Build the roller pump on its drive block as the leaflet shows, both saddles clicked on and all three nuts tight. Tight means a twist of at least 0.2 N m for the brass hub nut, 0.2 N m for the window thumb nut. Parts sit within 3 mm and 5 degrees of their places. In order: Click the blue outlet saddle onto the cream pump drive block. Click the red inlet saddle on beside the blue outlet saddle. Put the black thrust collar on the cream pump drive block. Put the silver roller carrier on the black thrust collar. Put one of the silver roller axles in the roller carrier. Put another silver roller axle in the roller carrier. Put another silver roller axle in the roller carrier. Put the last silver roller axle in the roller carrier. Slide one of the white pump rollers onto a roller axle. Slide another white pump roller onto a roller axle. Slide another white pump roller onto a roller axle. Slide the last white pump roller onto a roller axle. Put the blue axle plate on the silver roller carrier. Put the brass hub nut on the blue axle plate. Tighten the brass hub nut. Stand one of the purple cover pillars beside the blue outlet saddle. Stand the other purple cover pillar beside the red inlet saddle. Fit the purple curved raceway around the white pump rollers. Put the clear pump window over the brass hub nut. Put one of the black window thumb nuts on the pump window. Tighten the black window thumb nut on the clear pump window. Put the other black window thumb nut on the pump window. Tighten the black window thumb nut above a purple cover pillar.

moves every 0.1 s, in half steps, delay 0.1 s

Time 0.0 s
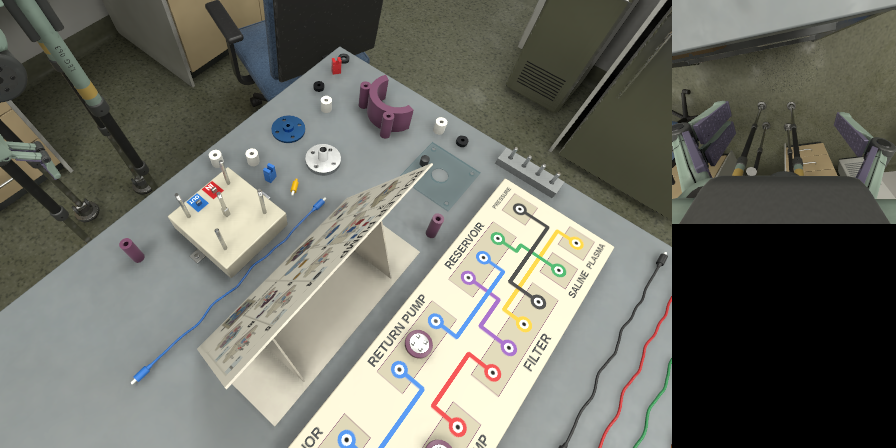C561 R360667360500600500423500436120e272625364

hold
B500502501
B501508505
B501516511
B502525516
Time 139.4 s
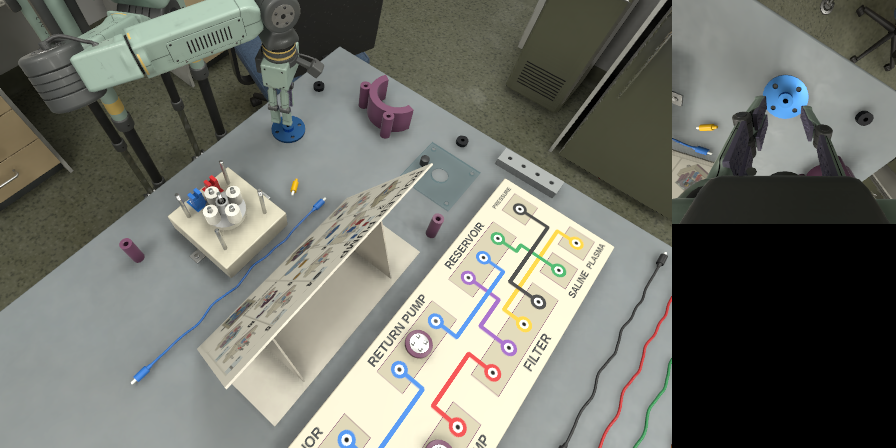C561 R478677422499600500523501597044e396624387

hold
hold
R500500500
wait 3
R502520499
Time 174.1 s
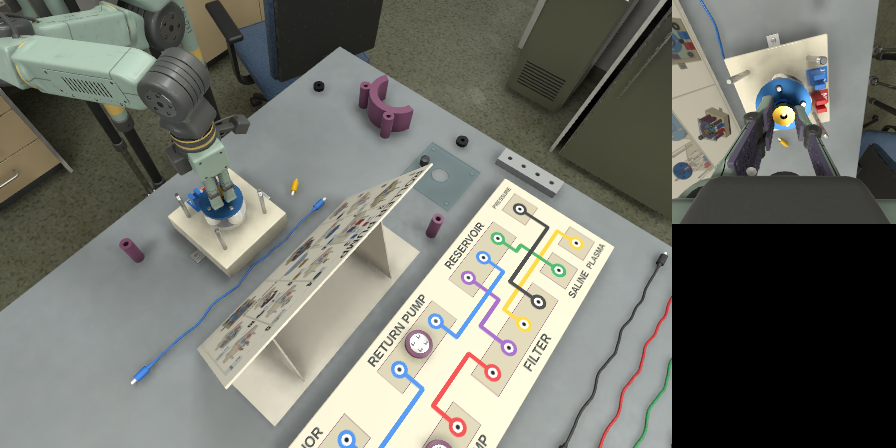C561 R453660357500600500448500585025e373619394

R500500500500610500500e499504498
R500500500500612500500e500498500
R500500500500610500500e499506498
R500500500500612500500e500500500
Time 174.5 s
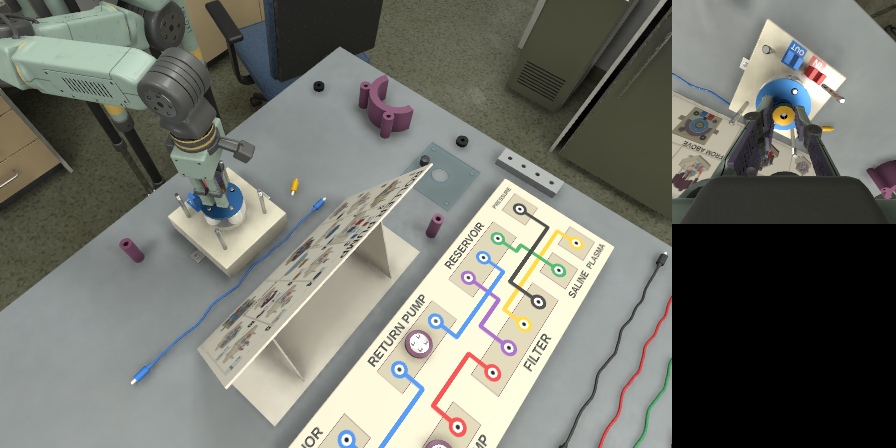C561 R453660357500600500525500597025e373619394

R500500500500612500500e499496503
R500500500500610500500e500498500
R500500500500612500500e500502500
R500500500500612500500e500502500
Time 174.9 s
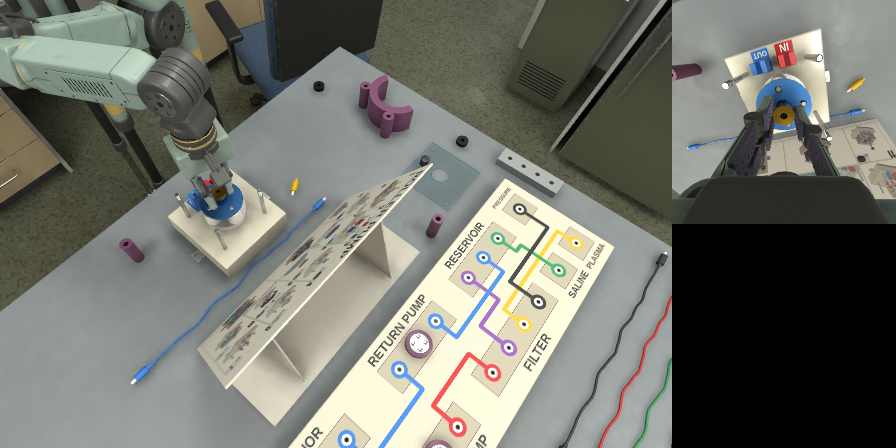C561 R453660357500600500588500548025e373619394

R500500500500612500500e500500500
R500500500500610500500e499502498
R500500500500614500500
R500500500500610500500e500500500
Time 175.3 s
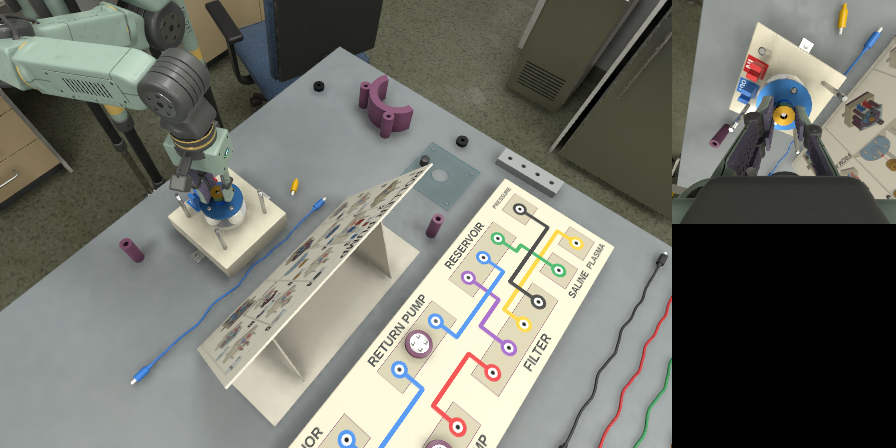C561 R453660357500600500595500468025e373619394

R500500500500610500500e500502500
R500500500500610500500e500508496
R500500500500610500500
R500500500500612500500e500500500
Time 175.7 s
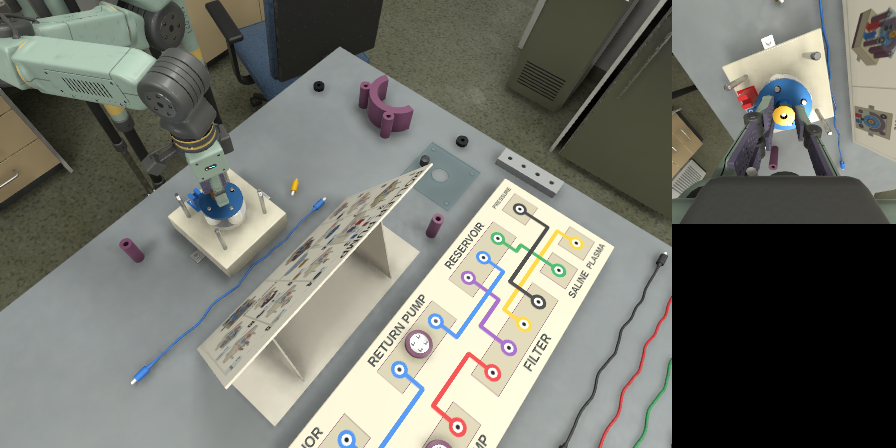C561 R453660357500600500543500410025e373619394

R500500500500586500500e500508496
R500500500500544500500
hold
hold
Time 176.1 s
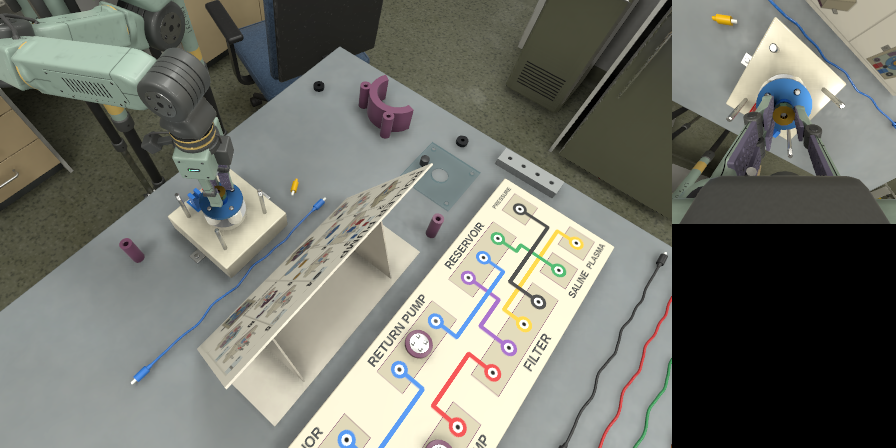C561 R453660357500600500494500400025e373619394

R500500500500500500510
R500500500500500500509
hold
hold
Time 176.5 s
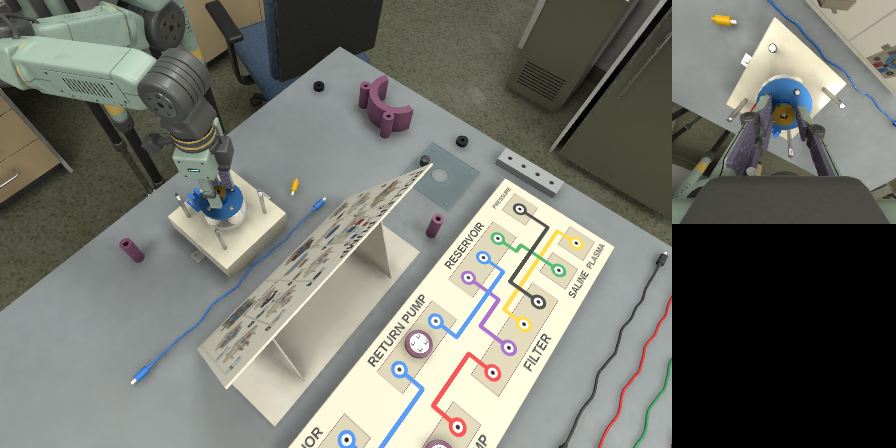C561 R453660357500600500494500400034e373619394

R500500500500492500500
R500500500500454500500
R500500500500414500500
R500500500500392500500
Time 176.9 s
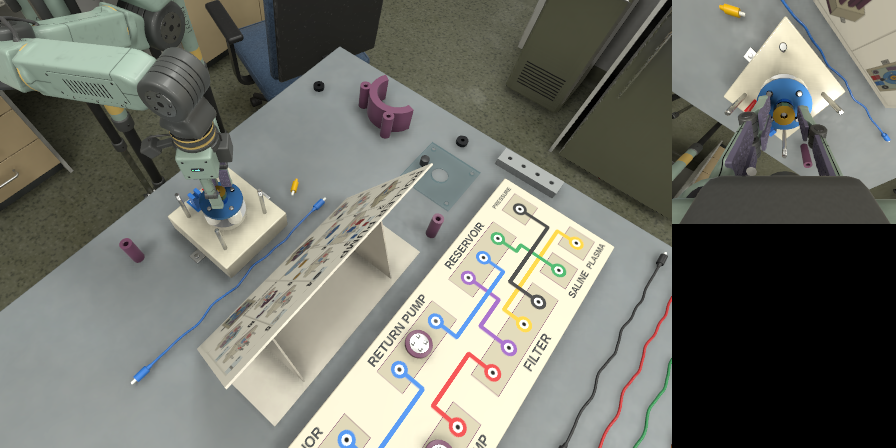C561 R452660357500600500516500401035e373620394

R500500500500390500500
R503500501500388500500
R502502499500390500500
R500500500500386500500e502510495
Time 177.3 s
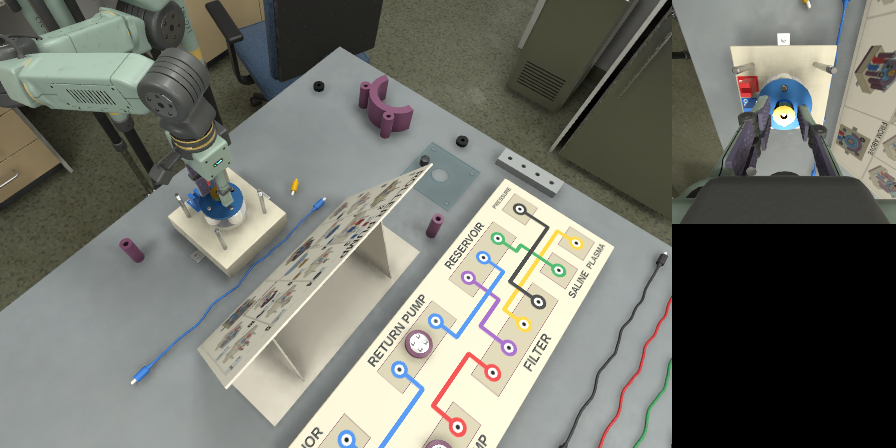C561 R453660357500600500582500443035e373626391

R500500500500390500500
R500498500500390500500e499496503
R500502500500388500500e499496503
R498500501500390500500
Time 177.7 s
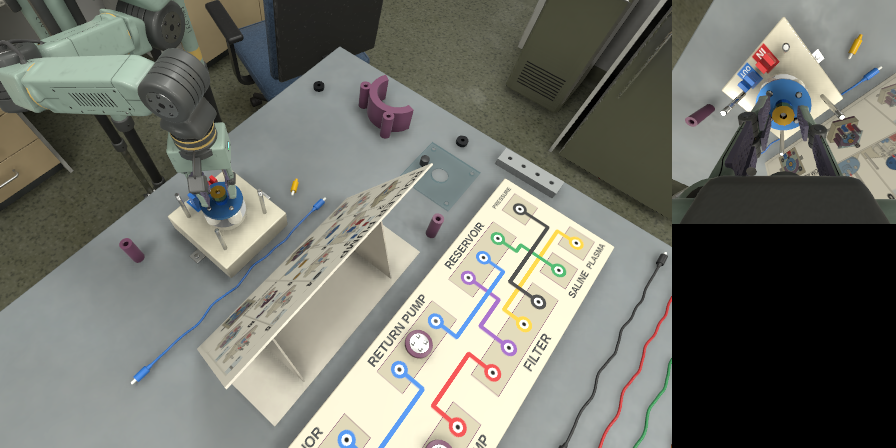C561 R453660357500600500598500522035e374628390

R500500500500390500500e498500501
R500500500500388500500
R500500500500388500500e497494503
R500500500500388500500e497494503
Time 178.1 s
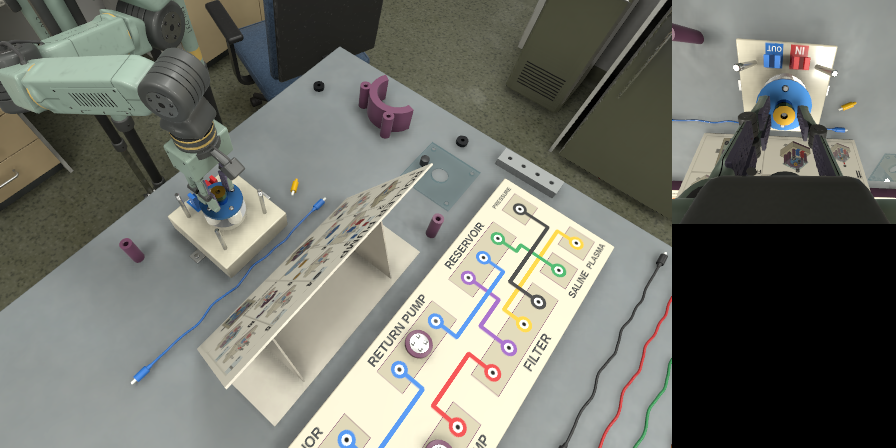C561 R453660357500600500551500586035e374628390

R500498500500390500500
R500500500500390500500e498500501
R500502500500390500500
R500500500500388500500e499506498
